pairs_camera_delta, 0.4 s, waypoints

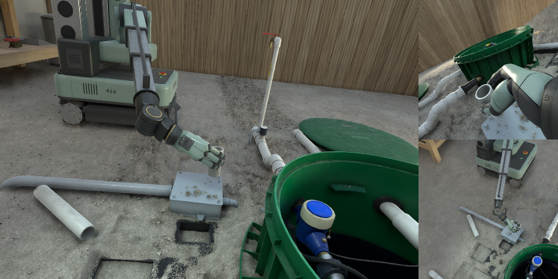R 23 51 767, 63 40 67, 57 34 -74, 35, tips 14 20 124, 21 69 126, 4 71 126, -13 69 122. Camera 530, 11 -90 -41

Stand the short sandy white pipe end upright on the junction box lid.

position x=-15 y=+30 z=+3 rotation rx=+7.2 ry=+6.0 rz=-3.0 grip=-16 thumb thumb_x=+1 thumb_y=+20 thumb_z=-4 index index_x=+0 index_y=-10 index_z=-2 middle middle_x=+0 middle_y=-6 middle_z=-2 ring ring_x=+0 ring_y=-2 ring_z=+0
